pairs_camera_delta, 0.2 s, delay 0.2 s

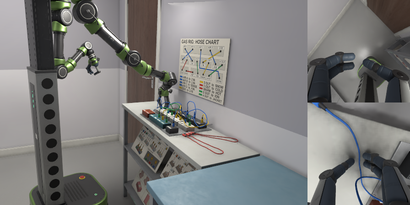R 69 34 1803, -3 97 25, 69 20 -70, 19, tips 0 -19 145, 12 17 146, -12 18 146. L -511 -237 2018, -14 83 54, 88 36 -31, 16, tips 0 17 130, 12 -16 131, -12 -16 130. Base. Camera 1334, 3 -97 -24

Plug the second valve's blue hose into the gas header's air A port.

R: position x=+0 y=+1 z=+0 grip=-9 thumb thumb_x=+0 thumb_y=+5 thumb_z=+0 index index_x=+0 index_y=-5 index_z=+0 middle middle_x=+0 middle_y=-5 middle_z=+0 | L: position x=+1 y=+0 z=+0 rotation rx=+0.0 ry=+0.0 rz=+0.1 grip=+1 thumb thumb_x=+0 thumb_y=+0 thumb_z=+0 index index_x=+0 index_y=+1 index_z=+0 middle middle_x=+0 middle_y=+1 middle_z=+0 | base forward=+0 left=+0 turn_left=+0.0
